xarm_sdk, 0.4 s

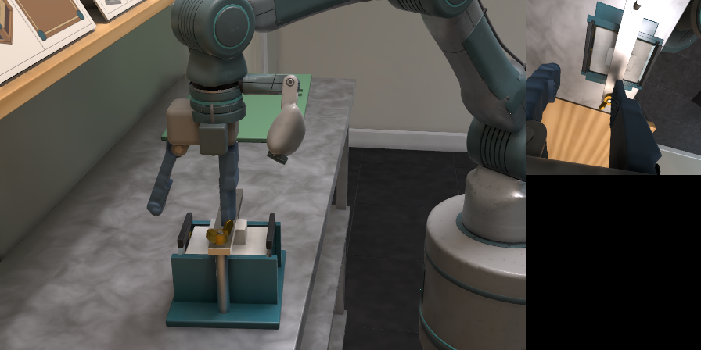R 312 569 144, 0 0 -100, -94 -35 0, 76. Base. Camera -118 1296 574, 41 -81 -41, -90 -44 -2
arm.set_servo_cartesian([311.7, 568.6, 143.8, -179.9, -0.3, -69.3])
arm.set_gripper_position(718)
base.move(0.0, 0.0, 0.0)

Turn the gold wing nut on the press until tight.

arm.set_servo_cartesian([280.8, 573.0, 147.3, -180.0, -0.4, -65.8])
arm.set_gripper_position(548)
